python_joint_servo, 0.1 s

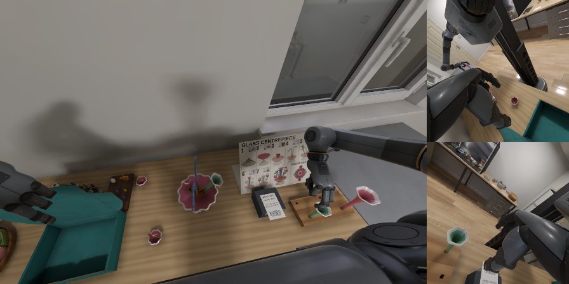R joints 26 92 -59 90 -72 103 13, 287 -435 244, -19 8 -98, -96 19 21, 77, tips 17 0 123, 28 93 124, 6 93 125, -13 40 66. L joints 42 124 -50 121 151 -84 -110, 321 386 416, -1 0 -100, 46 89 0, 47, tips 17 -3 124, 27 -89 125, 6 -44 75, -13 -40 66. Torso joints 824. Base. Head -10 48. Camera 128 -14 797, 66 -12 -74, -18 -98 0
right.servo_j([0.458, 1.602, -1.028, 1.569, -1.251, 1.802, 0.218])
right.gripper.move(0.077)
right.move_thumb(0.017, 0.000, 0.123)
right.move_index(0.028, 0.093, 0.124)
right.move_middle(0.006, 0.093, 0.125)
right.move_ring(-0.013, 0.040, 0.066)
left.servo_j([0.732, 2.166, -0.870, 2.120, 2.627, -1.474, -1.921])
left.gripper.move(0.047)
left.move_thumb(0.017, -0.003, 0.124)
left.move_index(0.027, -0.089, 0.125)
left.move_middle(0.006, -0.044, 0.075)
left.move_ring(-0.013, -0.040, 0.066)
torso.move(0.824)
base.move(0.000, 0.000, 0.000)
head.move(-0.176, 0.838)

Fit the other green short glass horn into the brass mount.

right.servo_j([0.402, 1.670, -1.051, 1.595, -1.408, 1.701, 0.021])
right.move_ring(-0.013, 0.040, 0.067)
left.servo_j([0.733, 2.165, -0.869, 2.120, 2.627, -1.474, -1.920])
left.move_index(0.027, -0.090, 0.125)
